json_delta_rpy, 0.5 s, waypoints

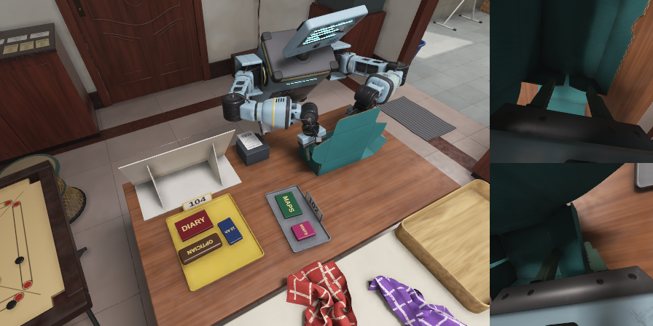R 583 -114 64, 20 17 -96, 10 -98 -15, 49. L 545 95 90, -1 0 -100, -100 -8 1, 60. Base. Camera 1304 -646 916, -66 20 -73, 30 95 -2

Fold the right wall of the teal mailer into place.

{"right": {"position": {"x": 4.5, "y": -5.6, "z": -22.0}, "rotation": {"roll": -7.6, "pitch": -9.0, "yaw": -0.1}}, "left": {"position": {"x": 1.2, "y": 0.6, "z": -15.1}, "rotation": {"roll": 0.2, "pitch": -0.3, "yaw": 0.0}, "grip": 0.57}, "base": {"forward": 0.0, "left": 0.2, "turn_left": 0.0}}
